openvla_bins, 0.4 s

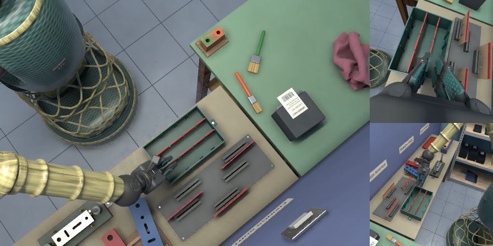R -57 139 1220, 46 -20 87, 62 77 -15, 14. Camera 1343, -1 -19 -98

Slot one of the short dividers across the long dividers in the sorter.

157 190 116 127 127 126 32
